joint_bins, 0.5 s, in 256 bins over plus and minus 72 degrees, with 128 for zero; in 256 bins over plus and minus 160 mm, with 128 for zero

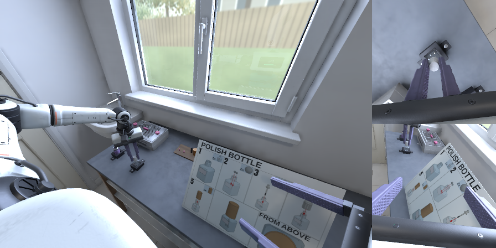R joints 17 22 -15 141 -114 83 -24, 364 -1 275, 29 85 -44, 96 -24 16, 128. L joints 20 96 -43 97 -87 67 -109, 335 556 72, 0 0 -100, -92 38 0, 21. Torso joints 360. Base. Camera 140 55 589, 66 51 -55, 61 -79 0

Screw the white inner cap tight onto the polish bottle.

128 128 128 128 128 128 128 255 128 128 128 128 128 128 53 27 128 128 128 128
